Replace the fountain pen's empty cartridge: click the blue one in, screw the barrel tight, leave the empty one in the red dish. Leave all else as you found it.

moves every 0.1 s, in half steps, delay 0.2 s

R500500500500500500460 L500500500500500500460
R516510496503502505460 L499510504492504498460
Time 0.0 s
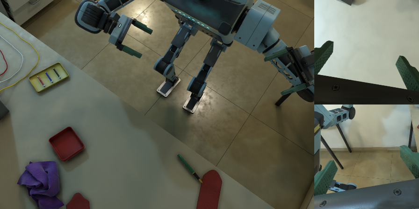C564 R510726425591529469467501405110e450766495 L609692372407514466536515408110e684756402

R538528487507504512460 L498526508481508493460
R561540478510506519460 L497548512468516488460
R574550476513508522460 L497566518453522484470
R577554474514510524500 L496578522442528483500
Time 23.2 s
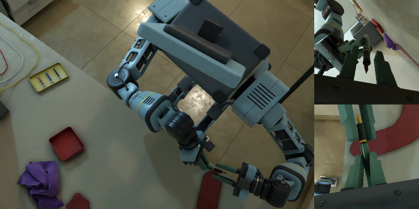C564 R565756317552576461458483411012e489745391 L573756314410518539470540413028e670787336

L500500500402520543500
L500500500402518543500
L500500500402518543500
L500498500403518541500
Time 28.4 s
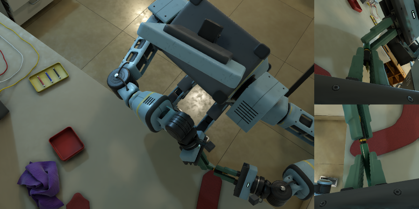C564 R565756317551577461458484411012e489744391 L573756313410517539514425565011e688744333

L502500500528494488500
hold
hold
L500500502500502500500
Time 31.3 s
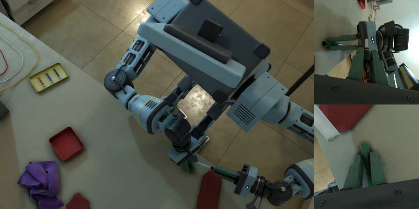C564 R556784322532587461423500437022e485755396 L574756313410517539501410543011e688741333

R495492497498500500500
R493464496498496500500
R496440501494486499509
R494438507490476499500
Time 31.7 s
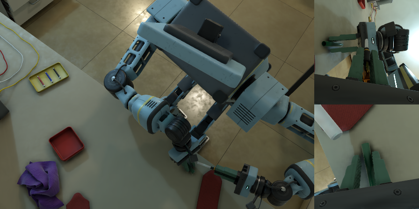C564 R555783322532586461423500437021e484754396 L574756313410517539501410543011e688741332

R492442506486470498500
R493442502484468496500
R501442496483468496500
R511444488482468497500
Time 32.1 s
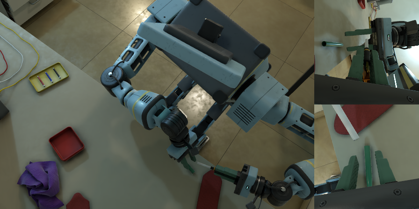C564 R554769323541583461436495423030e481749397 L573756313410517539501410543011e688741332

R525454482482472497500
R538470479486478498500
R543482478492486498500
R542488480
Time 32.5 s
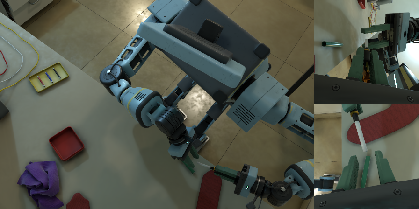C564 R558758320551576461454485412030e484747395 L574756313410517539501410543011e688741332

R530494487
hold
hold
hold
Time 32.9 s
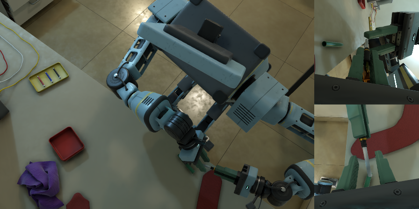C564 R566756317553575462458484411030e489745391 L574756313410517539501410543011e688741332

R500500500
R500500500500500500470
hold
hold
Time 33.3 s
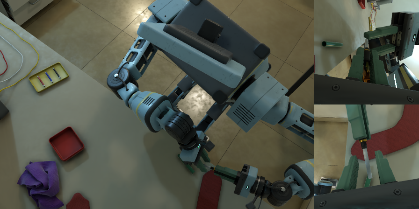C564 R566756317553575461458484411029e489745391 L574756313410517539501410543011e688741332

hold
hold
R491502504
R482504508
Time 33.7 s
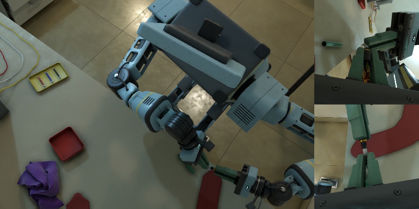C564 R566756317553575461458484411006e489745391 L573756313410517539501410543011e688741332

R475506510
R468506511
R464508511501502504500
R474504512
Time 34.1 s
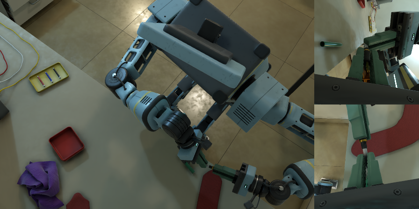C564 R562757318553575461458484411006e485747394 L573756314410518540501410543011e688741332

R474506512 L500500500
R472506512
R482504508
hold
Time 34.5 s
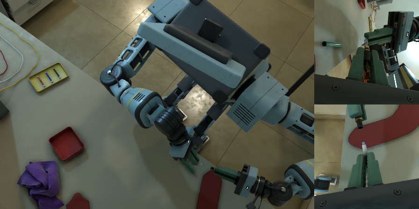C564 R556758321553575461458483411006e481748397 L574756313410517539501410543011e688741333

R500500500
hold
R494500500502502500500
R466504506508514502500
R431508511514528502500
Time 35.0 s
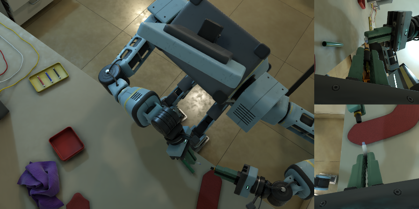C564 R555758321553575461458483411006e480748397 L574756313410517539501410543011e688741332

R405512517518538503500
R390512519520544503500
R387512521520546503500
R387512521518548503500
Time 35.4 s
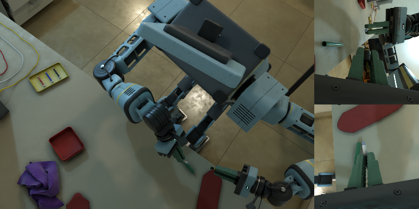C564 R538760324542580458438492422006e471747405 L574756313410517539501410543011e688741332

R387514521516548504500
R383514522514548503500
R385512522512550503500
R387512521510550502500
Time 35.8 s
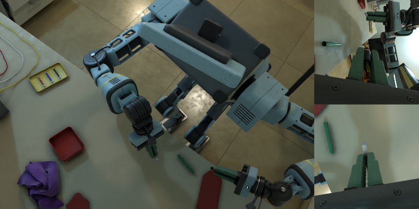C564 R513763328525586456414499449006e461745416 L574756313410517539501410543011e688741333

R385512520508550502500
R385512522506550501500
R387510523503550503500
R385510520501550502500
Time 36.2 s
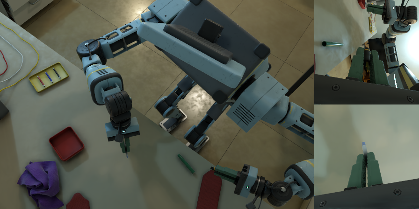C564 R487765333507589456401500485006e455744426 L574756313410517539501410543011e688741333

R385510520500550502500
R387512523497550503500
R389510521495550505500
R396508521493548504500
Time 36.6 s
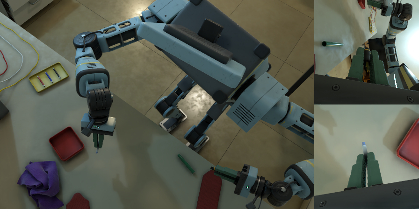C564 R462767338489589457403499524006e451744434 L574756313410517539501410543011e688741332

R415508518493538502500
R439506513496526501500
R467502506498514501500
hold
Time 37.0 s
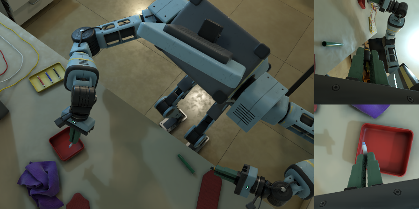C564 R441769342474587458415500553006e450745439 L574756313410517539501410543011e688741332

hold
hold
hold
R500500500
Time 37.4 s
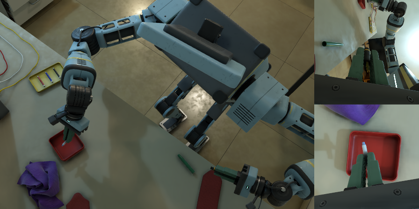C564 R438769343471587459417500556006e450745439 L574756313410517539501410543011e688741332

R492518500
R478548498
R478564498
R488556499
R498540501
